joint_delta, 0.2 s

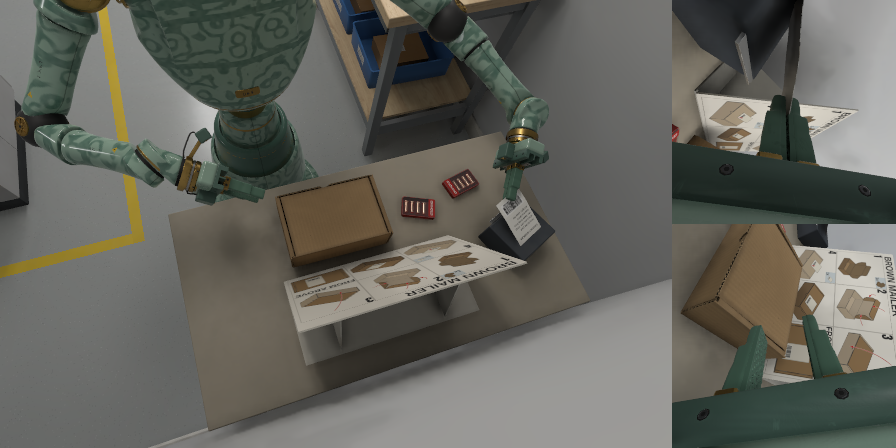R joints 30 41 -42 120 -125 48 -111, 444 -48 159, 38 84 -40, 32 28 90, 34. L joints 34 54 -22 48 -54 64 -7, 587 505 121, 82 -54 -21, 33 14 94, 0. Torso joints 377. Base. Camera 833 -50 946, -33 17 -93, 31 95 6

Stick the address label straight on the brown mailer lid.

R512489498486496521525497 L503537489564496470581499 B500500500
